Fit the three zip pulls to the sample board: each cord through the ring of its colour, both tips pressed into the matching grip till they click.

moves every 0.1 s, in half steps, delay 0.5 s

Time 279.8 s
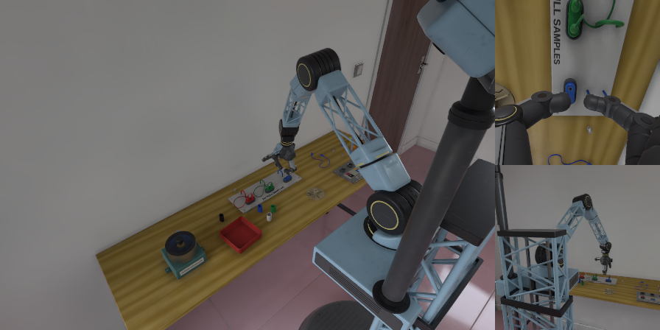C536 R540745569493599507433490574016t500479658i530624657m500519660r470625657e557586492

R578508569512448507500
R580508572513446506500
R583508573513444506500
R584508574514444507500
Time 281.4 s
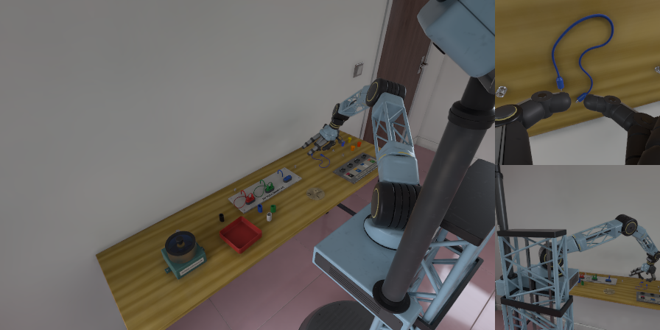C536 R605754627469595509415477453016t500479658i530624657m500519660r470625657e633625523

R500502500
R500510500500498500500
R500520500500496500500
R501532502500492500500
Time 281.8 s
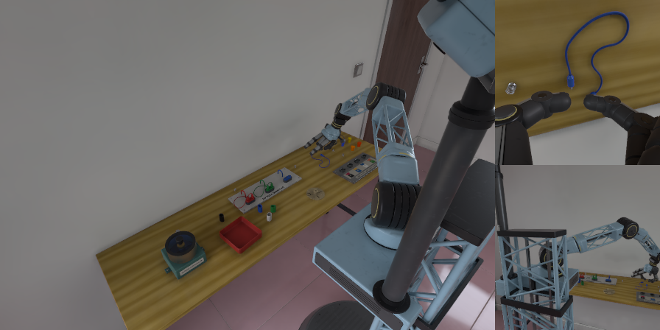C536 R608754629469595510415477452016t500479658i530624657m500519660r470625657e635630524

R502540503500492500500
R501538502500494500500
R500530500
R499520498
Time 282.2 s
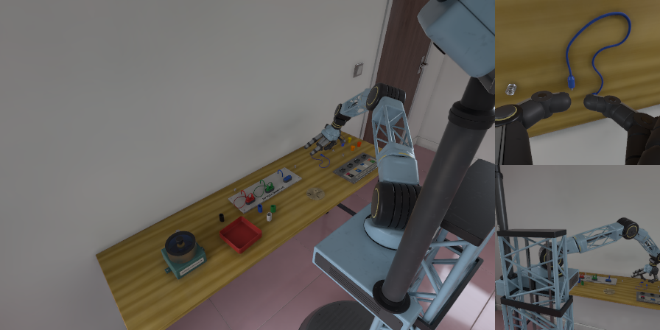C536 R608756629469595509416477451016t500479658i530624657m500519660r470625657e635630524

R500514500
R500508500
hold
hold
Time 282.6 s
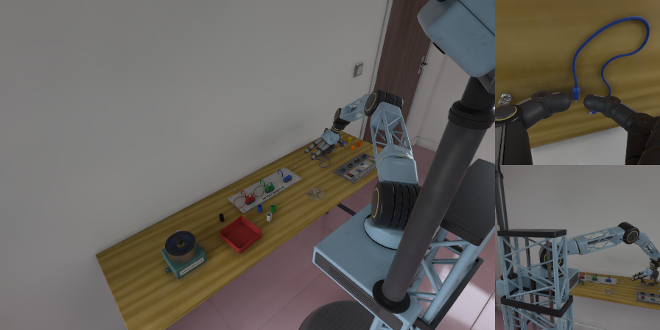C536 R608764630469595508418477447016t500479658i530624657m500519660r470625657e635638526

Rt500502501m500498500
R500502500t500505501m500495500
Rm500495500
Rt500504500m500495500
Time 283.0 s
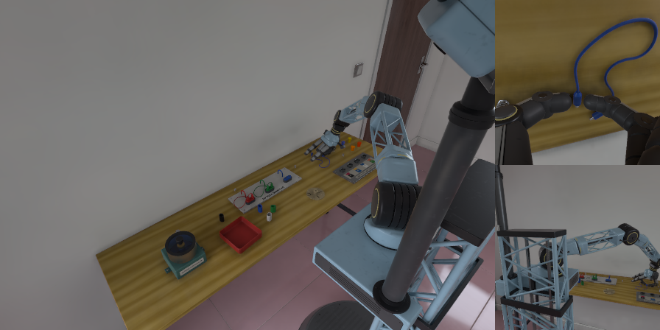C536 R608766630469595508418478447016t500480657i530624657m500519660r470625657e635640526

R497502499501500502500t500504500m500495500
Rt500504500m500495500
Rm500501500
R499502498t500500499i500499501m500497498r500499501
R499502498t500501498i500494505m500494496r500495505
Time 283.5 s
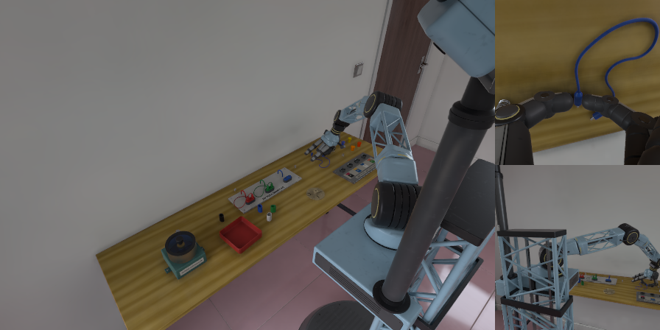C536 R608766630469595508418478447009t500483658i530624657m500515660r470625657e635640526

Ri500493506r500493506
Rt500502498i500492506r500493506
Ri500492506r500492506
R500500500i500492506m500494498r500492506
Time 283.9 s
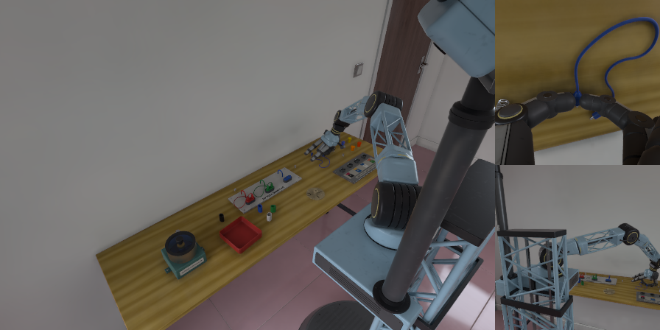C536 R608766630469595509418478447004t500485659i530624657m500513661r470625657e635639526

R500492500i500492505r500492506
R500478500i500492505r500492505
R499454498497506499500i500492505r500493504e488464496
R499434498493514497500i500493504r500495503
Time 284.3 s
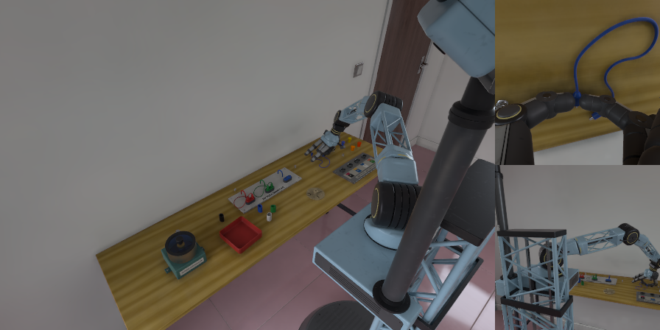C536 R608766630468595509418478447005t500484658i530618662m500512660r470619662e635640526

R496410498491526497500i500494503r500494503
R497396495487536494500
R498386494484542494500
R496386493484544494500i500499501m500495497r500498501
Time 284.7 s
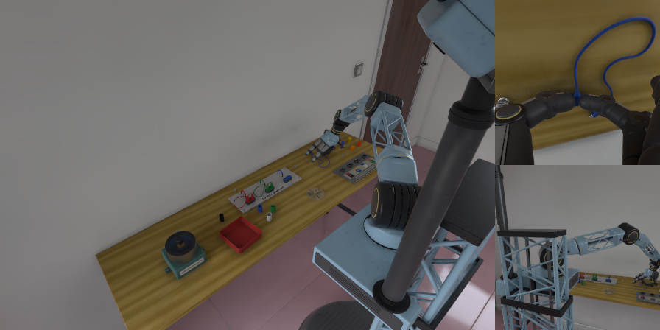C536 R608764630468595509418478447004t500484658i530608669m500512660r470610669e635638526

R495386492486546493500
R493382490485550491500
R490380485483558489500
R486382483483566489500
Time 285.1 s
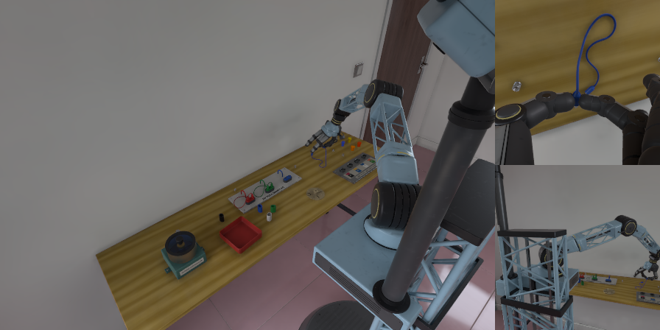C536 R608746629472596508410477464004t500484658i530601673m500512660r470602673e630624523

R487384480485572488500
R489390479485576488500
R494408480486580490500
R499426484489582490500
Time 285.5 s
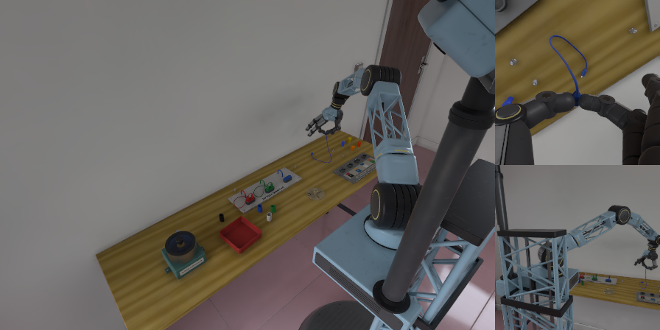C536 R607721627479598506402479500004t500484658i530600674m500512660r470601673e621607517

R505442485489584490500
R506450487492584491500
R508458490495584492500
R511460491496584493500
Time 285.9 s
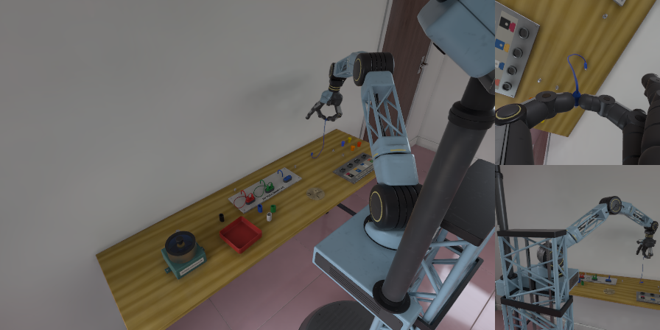C536 R605697623489599504415489551004t500484658i530600674m500512660r470601673e609593510

R512468490497586495500
R516476492498588494500
R517486494498588494500
R520494494500590496500
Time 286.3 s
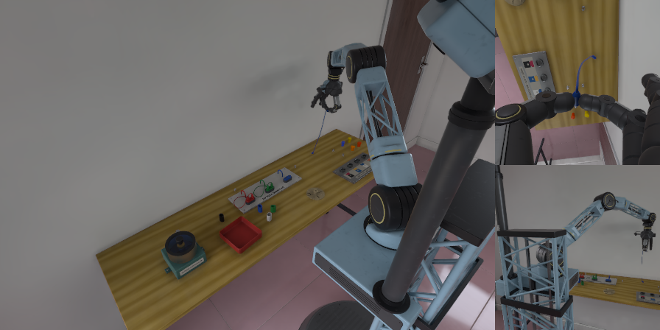C536 R605683619497600501461498592004t500484658i530600674m500512660r470601673e600588507

R522498498501590494500
R524498496501590494500
R521500496502590496500e477510505
R520504494502588496500
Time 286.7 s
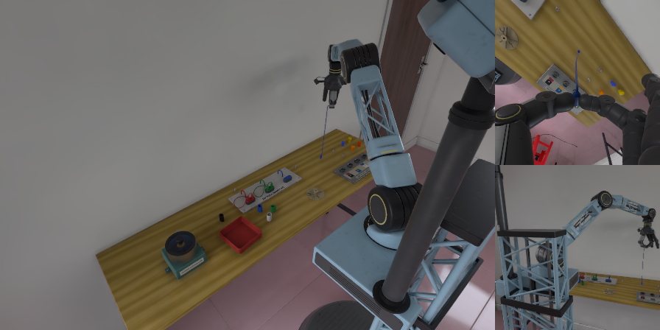C536 R608676617501600499525501597004t500484658i530600674m500512660r470601673e595586505

R515508493501586494500
R509514492501582494500
R503520491503576493500
R497528488503568493500
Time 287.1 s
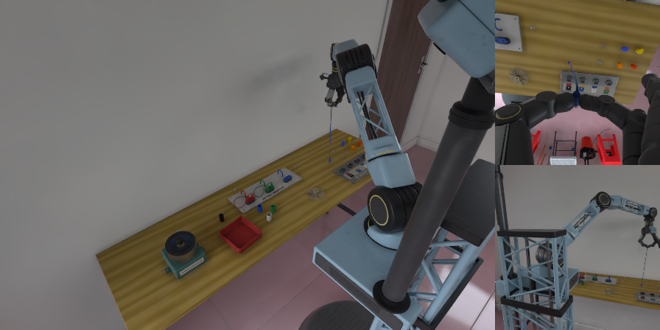C536 R613675617503600498580499560004t500484658i530600674m500512660r470601673e591588506

R489534486501562494500
R485542484500554496500
R479546483501548494500
R470554479501538494500
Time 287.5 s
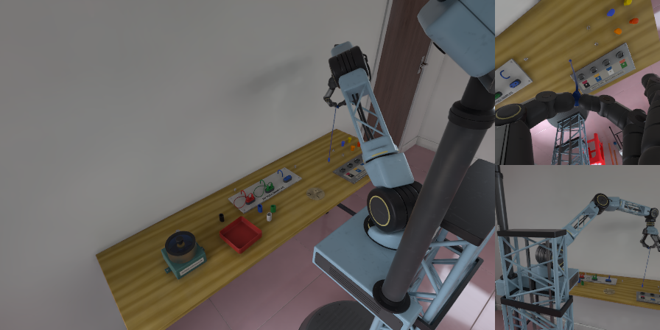C536 R616677615504600496600496499004t500484658i530600674m500512660r470601673e586590507

R459562477500530496500
R450572475498520497500
R445578474499512498500
R441582471499508498500
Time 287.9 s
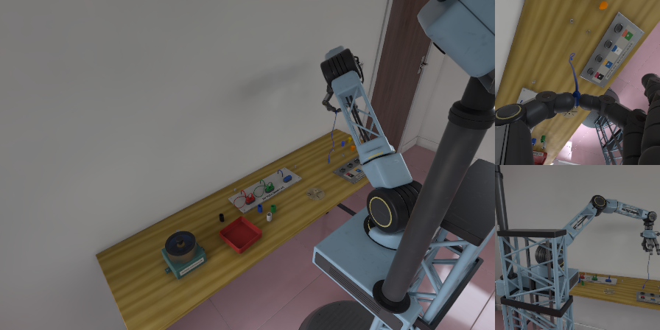C536 R614684612506600495588493454004t500484658i530600674m500512660r470601673e580593507

R443582470496506498500
R442582473496506498500
R442582473498508497500
R443582470498508497500
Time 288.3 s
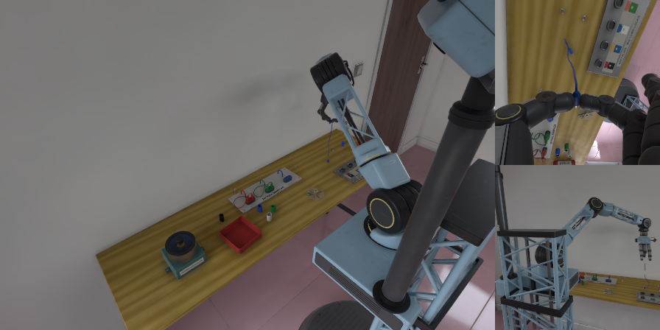C536 R606698607507599493575490434004t500484658i530600674m500512660r470601673e571596506

R441582471499508498500e451538498
R442580473499508498500
R442578476499506498500
R439574483499506498500
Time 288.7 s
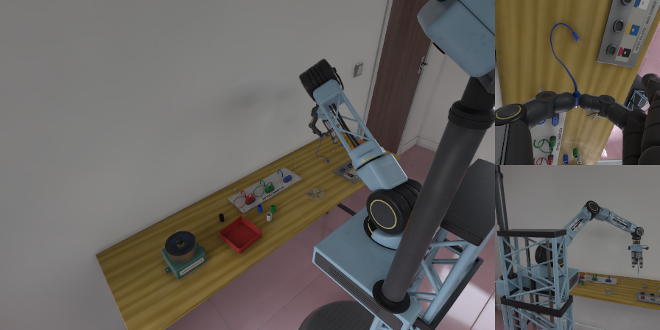C536 R594715602508599491571488430004t500484658i530600674m500512660r470601673e561601505

R439570490499506498500
R436564496499504498500
R436558501499504498500
R437554503
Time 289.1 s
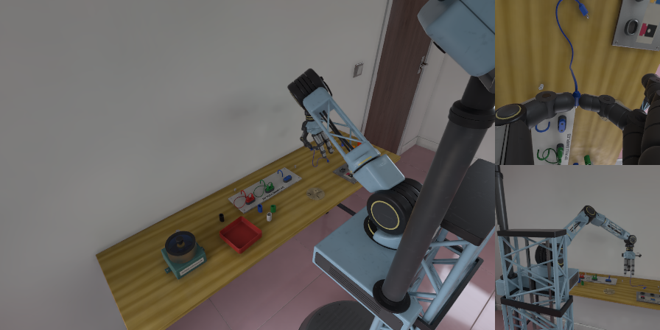C536 R581733595509599489566485426004t500484658i530600674m500512660r470601673e551609505

R438550500500502500500
R443540494500502500500
R447530484500502500500
R450518478
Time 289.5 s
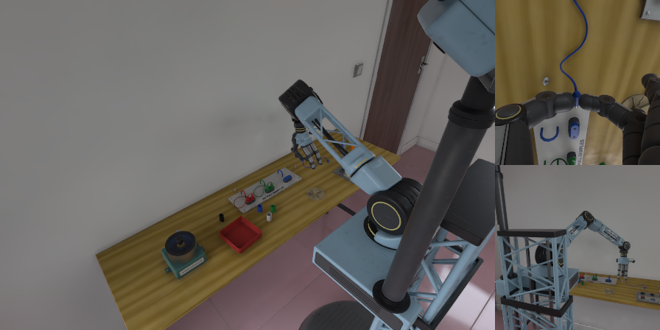C536 R568749593511599487562483424004t500484658i530600674m500512660r470601673e544619505

R455514474
R460510476
R466508477
R474506481
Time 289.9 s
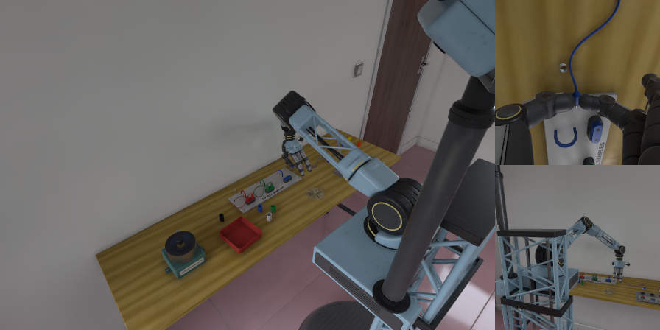C536 R555759592511598486561482423004t500484658i530600674m500512660r470601673e538629505

R481504486
R490504492
hold
hold
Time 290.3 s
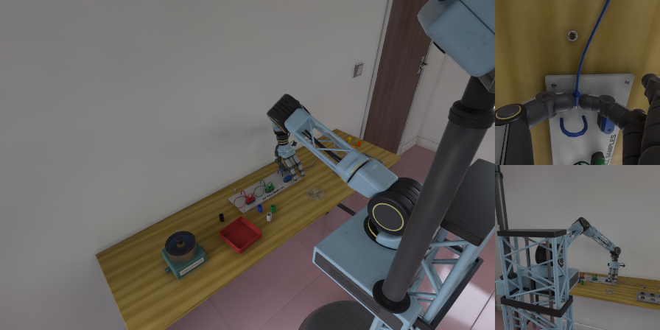C536 R545763587511598486560482422004t500484658i530600674m500512660r470601673e533630502

R500500500
hold
hold
hold
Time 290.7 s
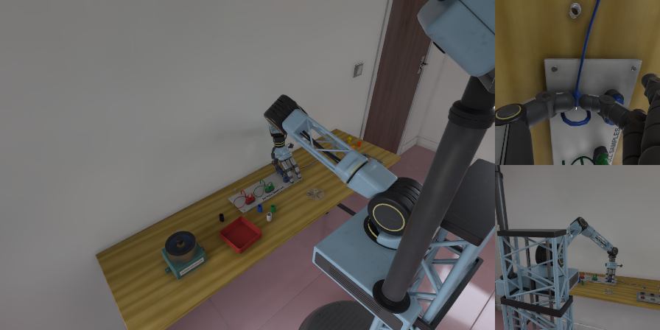C536 R540764584511598486560482422004t500484658i530600674m500512660r470601673e530629499

hold
hold
hold
hold
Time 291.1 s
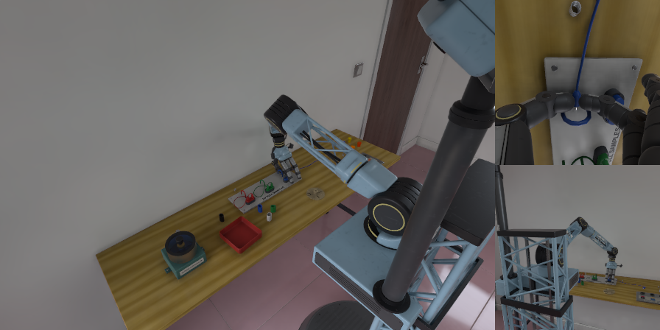C536 R540764584511598486560482422004t500484658i530600674m500512660r470601673e530629499

hold
hold
Rt500502499m500496498
Rt500501500m500499500
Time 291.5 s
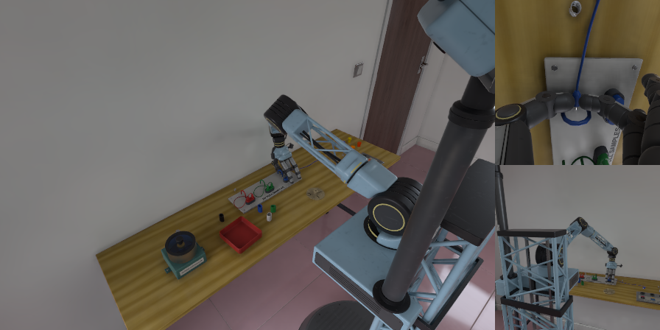C536 R540764584511598486560482422004t500484658i530600674m500512660r470601673e530629499

Rt500499500m500501500
hold
Rt500498500m500502500
Rt500498500m500502500
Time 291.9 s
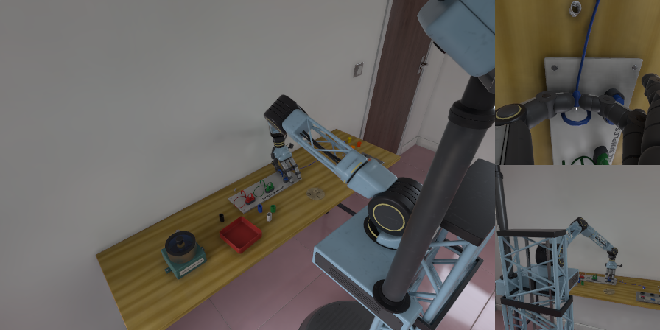C536 R540764584511598486560482422004t500484658i530600674m500512660r470601673e530629499

Rt500496500m500504500
Rt500498500i500508495m500504500r500508496
Ri500516490r500515491
Ri500516490r500518488
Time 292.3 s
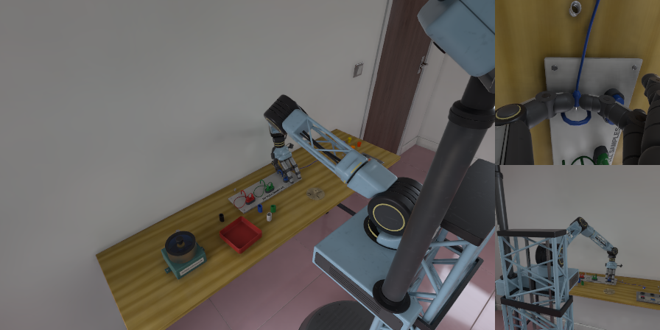C536 R540764584511598486560482422005t500484658i530600674m500512660r470601673e530629499

Ri500514490r500514489
Ri500511492r500510492
Ri500508493r500507495
R501502502i500505496
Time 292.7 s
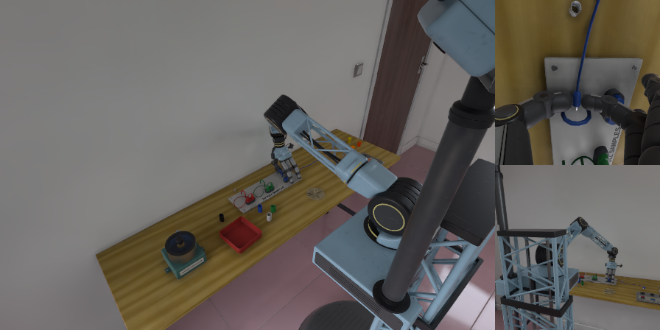C536 R540764584511598486560482422012t500481658i530601673m500516660r470602673e530629499

R505502504
R513504513i500504496
R520506520i500504496r500502498
R523506521500498500500
